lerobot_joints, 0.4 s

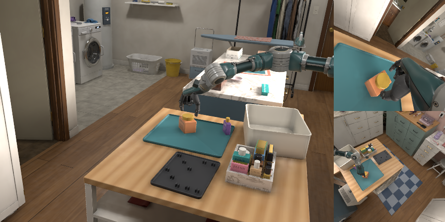R joints 76 93 -88 63 57 -68 77, 303 -795 98, -1 -2 -100, -11 -99 2, 44, tips 15 6 124, 15 87 125, 6 44 75, -10 41 66, -21 39 60. Torso joints 659. Base. Camera 1447 -127 618, -77 -53 -37, -58 81 4
{"j1.pos": 75.6, "j2.pos": 92.6, "j3.pos": -87.7, "j4.pos": 63.3, "j5.pos": 57.1, "j6.pos": -68.5, "j7.pos": 77.0, "grip.pos": 46, "thumb_x.pos": 14.6, "thumb_y.pos": 6.4, "thumb_z.pos": 124.2, "index_x.pos": 14.9, "index_y.pos": 86.9, "index_z.pos": 125.3, "middle_x.pos": 6.5, "middle_y.pos": 43.9, "middle_z.pos": 74.7, "ring_x.pos": -9.8, "ring_y.pos": 40.5, "ring_z.pos": 66.2, "little_x.pos": -21.5, "little_y.pos": 39.1, "little_z.pos": 59.9, "t1.pos": 659.5, "forward.pos": 0.0, "left.pos": 0.0, "turn_left.pos": 0.0}

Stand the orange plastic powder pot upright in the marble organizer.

{"j1.pos": 74.8, "j2.pos": 91.6, "j3.pos": -88.5, "j4.pos": 62.0, "j5.pos": 57.7, "j6.pos": -67.1, "j7.pos": 77.5, "grip.pos": 46, "thumb_x.pos": 14.7, "thumb_y.pos": 6.3, "thumb_z.pos": 124.2, "index_x.pos": 14.8, "index_y.pos": 87.1, "index_z.pos": 125.3, "middle_x.pos": 6.5, "middle_y.pos": 43.9, "middle_z.pos": 74.8, "ring_x.pos": -9.9, "ring_y.pos": 40.8, "ring_z.pos": 65.9, "little_x.pos": -21.1, "little_y.pos": 38.6, "little_z.pos": 60.2, "t1.pos": 659.5, "forward.pos": 0.0, "left.pos": 0.0, "turn_left.pos": 0.0}
